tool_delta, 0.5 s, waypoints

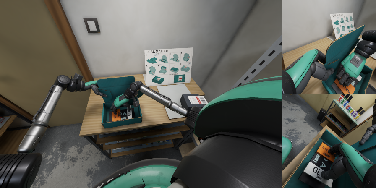R -117 550 354, 1 100 0, -98 1 -19, 71, tips 15 4 124, 21 90 126, 4 90 125, -12 90 122, -27 91 109. L -206 444 408, 60 79 -16, -26 -1 -97, 3, tips 17 -34 123, 21 -53 124, 5 -49 125, -13 -47 122, -28 -50 110. Base. Head -29 46. Camera 1418, 1 73 68, 100 -1 0

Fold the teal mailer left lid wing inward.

R500499506501500500497t500503500i500500500m500500501r500500500l499501500 L500505502499500500504t500501500i499497500m500497500r500496500l500497500 B500500500
